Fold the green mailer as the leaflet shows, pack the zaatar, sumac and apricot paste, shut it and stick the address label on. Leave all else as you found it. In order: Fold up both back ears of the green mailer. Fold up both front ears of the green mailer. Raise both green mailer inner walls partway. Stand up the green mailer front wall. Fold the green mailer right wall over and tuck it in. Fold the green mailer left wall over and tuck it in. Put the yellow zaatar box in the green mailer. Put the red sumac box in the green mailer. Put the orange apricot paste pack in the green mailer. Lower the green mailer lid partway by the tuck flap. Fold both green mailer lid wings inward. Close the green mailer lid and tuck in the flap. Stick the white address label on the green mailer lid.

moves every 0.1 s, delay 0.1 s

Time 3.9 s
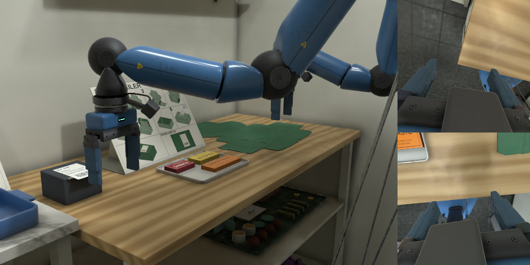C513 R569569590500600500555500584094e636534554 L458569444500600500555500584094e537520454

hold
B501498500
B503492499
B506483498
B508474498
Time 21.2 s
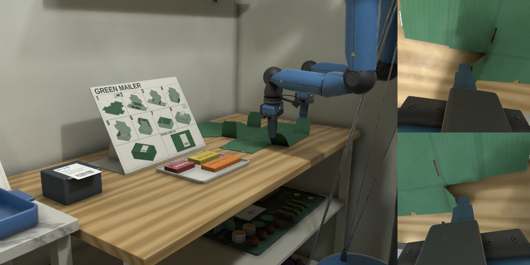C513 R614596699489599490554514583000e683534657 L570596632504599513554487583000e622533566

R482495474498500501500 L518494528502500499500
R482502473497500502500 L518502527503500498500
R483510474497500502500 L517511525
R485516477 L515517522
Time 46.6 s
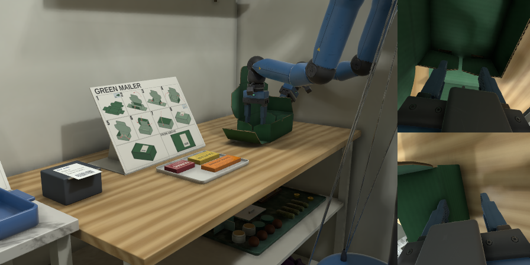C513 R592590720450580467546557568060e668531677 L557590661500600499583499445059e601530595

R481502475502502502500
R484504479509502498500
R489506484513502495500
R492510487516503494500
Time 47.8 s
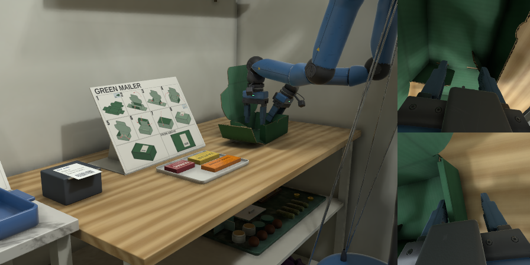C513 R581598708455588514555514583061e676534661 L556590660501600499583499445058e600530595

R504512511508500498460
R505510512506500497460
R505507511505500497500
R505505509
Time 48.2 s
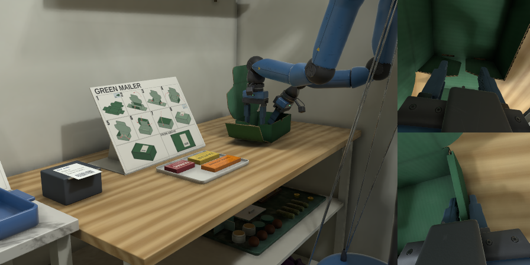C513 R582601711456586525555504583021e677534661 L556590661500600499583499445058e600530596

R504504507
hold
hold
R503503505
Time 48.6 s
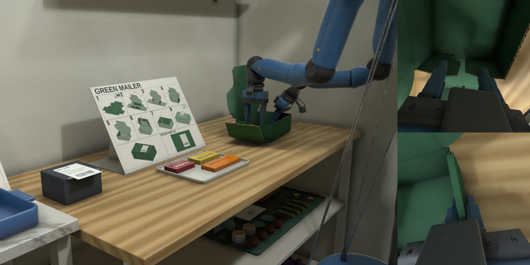C513 R583601712456586526554502584015e678534660 L556590661500600500583500445058e600530596

hold
hold
hold
R502509505501502497505
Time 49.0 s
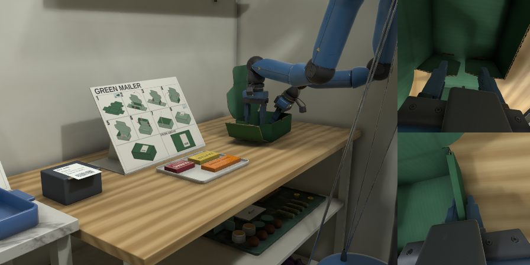C513 R583601712456586527554501584014e678534660 L556590661500600500583499445058e600530596

R502515505502502497500
R502518505502503497500
R501518505502502497505
R501518505
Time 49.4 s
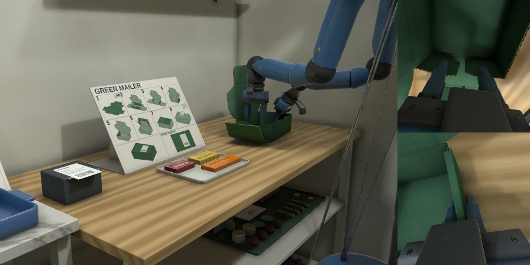C513 R583603712458586528555499584016e677534661 L556590661500600500583500445058e600530596

R501519505502502498500
R501518505502502499500
hold
hold
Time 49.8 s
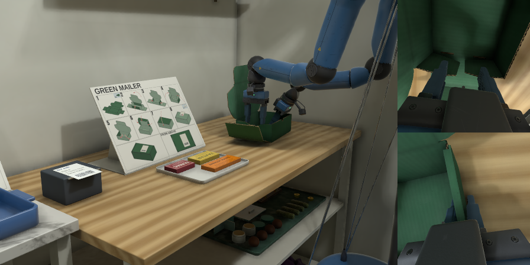C513 R583604712460587529554497584015e676534661 L556589661500600500583500445057e600530596

hold
hold
hold
hold
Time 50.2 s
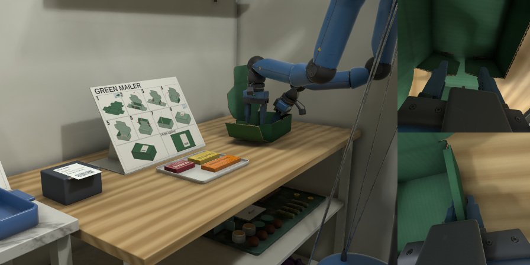C513 R583604712460587529554497584015e676534661 L556590661500600500583500445057e600530596

hold
hold
R500511504500502501490 L502480499501496500509
R499506504498502503500 L505457495503491500503
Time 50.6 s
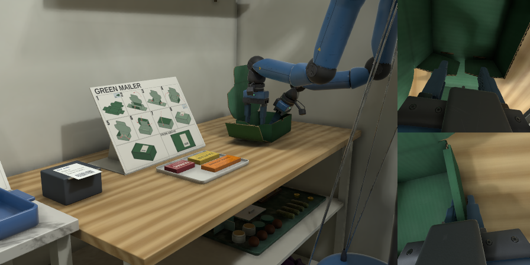C513 R583604712460587528554498584015e676534661 L557589660500600500584500446058e600530596

R499505504 L505457493507483499500
R499505504 L504469491509476498500
L501477488509473498500
L497482485508472497500
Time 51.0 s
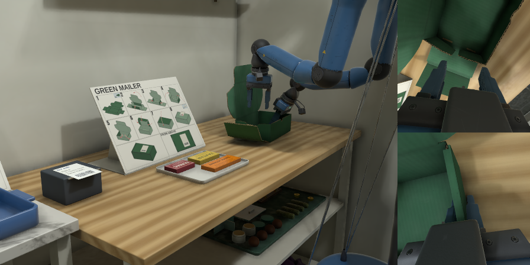C513 R583604712459587526555501583014e676534661 L559571656499599511596504472060e604532589

L489489480507473495500
L480495475507473493500
L473499472506473491500
L470502469505473490500
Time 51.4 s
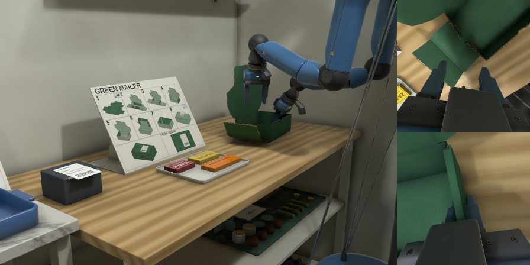C513 R583604712459587526555501583014e676534661 L553567646501597523599496514060e607533581

L468504468505474491500
L468504468505474491500
L468505469505473490500
L470510472504474491500
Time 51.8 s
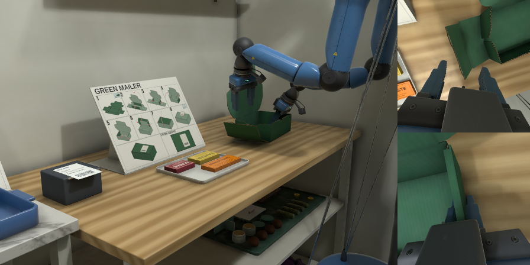C513 R583604712459587526555501583014e676534661 L539568631504595532583479551060e606533578

L476529481503478492500
L484548492501482493500
L491558500500485495500
L495558504499489497500
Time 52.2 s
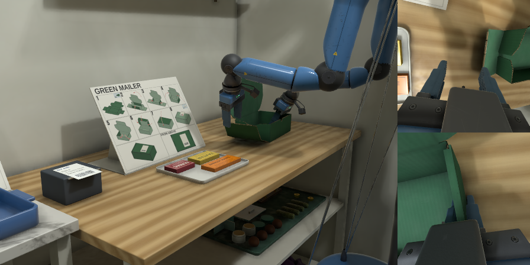C513 R583604712459587526555501583014e676534661 L530583624505592538559467574060e602533577

L498537504499494498500
hold
hold
hold
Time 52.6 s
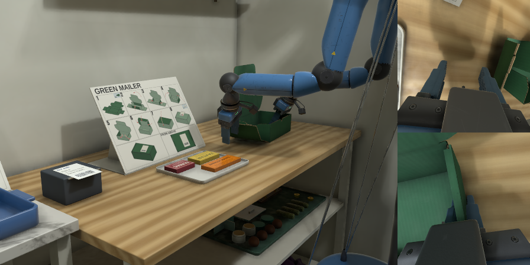C513 R583604712459587526555501583014e676534661 L529596625504592538552466578060e601533578

hold
L500501501
hold
L499501502
L499501502
hold
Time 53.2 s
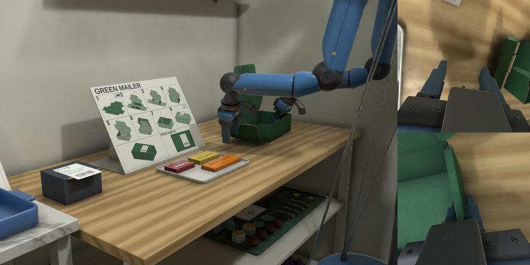C513 R583604712459587526555500583014e676534661 L529596625504593538552466578060e601533578

hold
L512499518502499500500
L523497535505497499500
L526493540508497497500
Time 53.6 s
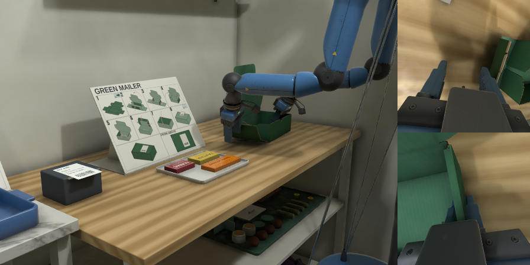C513 R583604712459587527555500583014e676534661 L533596630504592540551464578060e603533578

L524489539511498495500
L522488537513499494500
L522490536514499493500
L521495536514499493500
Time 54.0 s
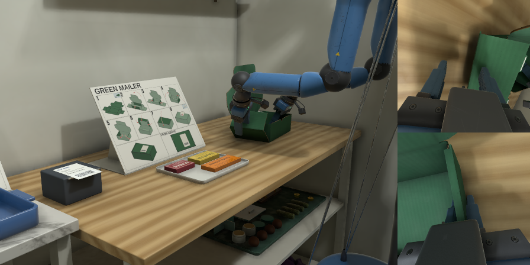C513 R583604712459587526555500583014e676534661 L543591647509583555545448572060e607533577

L520499535512499494500
L518502532506499499500
L516505528499498504500
L512506522493498508500
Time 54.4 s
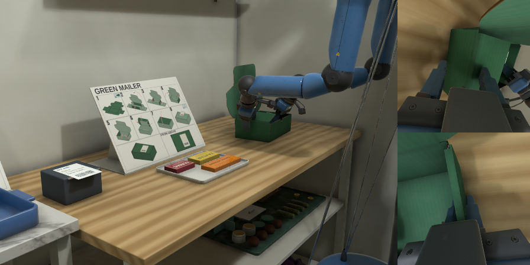C513 R583604713459587527555500583014e676534661 L551590661511575566542437565060e609534577

L508507517490498511500
L504507512488497513500
L501507507488497513500
L500508504488498514500
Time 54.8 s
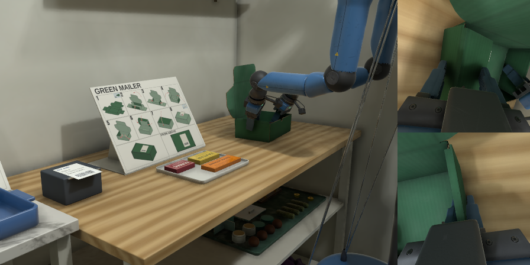C513 R583604713459587527555500583014e676534661 L555592667495584553548455575061e611534578

L500511504489498514500
L499512504490498514500
L498513503490498514486
L496513500492498513500
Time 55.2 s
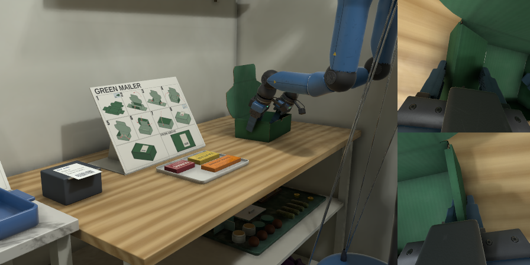C513 R583604713460587527555500583014e676534661 L555596668474589538553480583061e612534579

L494513497494499512470
L493512495495500509500
L492510494496500505460
L494506496498500503490
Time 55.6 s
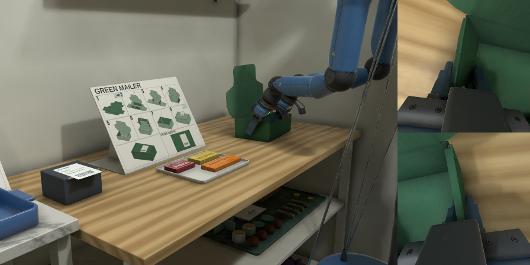C513 R583604713459587527555500583014e676534661 L552601666460587529554496584035e612534580

L496505497497499502490
L497504499497499501490
L497502499499500500490
L498499499500500500469
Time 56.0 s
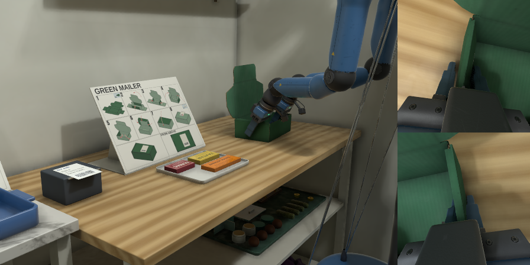C513 R583604713459587526555500583014e676534661 L551602665458587527553500584031e612534580

hold
hold
hold
R500501501500500500500 L500500501500500500500
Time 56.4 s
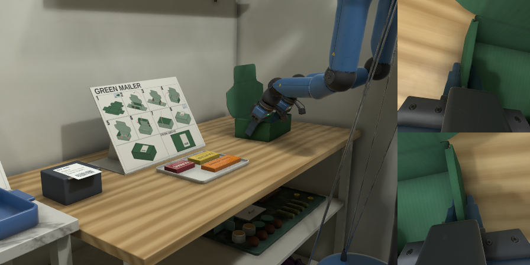C513 R583604713459587527555500583014e676534661 L551602664458587527554499584016e612534580

hold
hold
L500500501
hold
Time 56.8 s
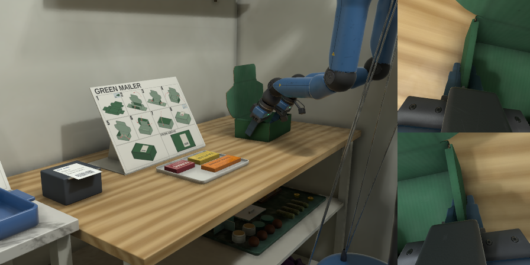C513 R583604713460588526555500584014e676534661 L551602664458587527554499584015e612534579

hold
hold
hold
hold
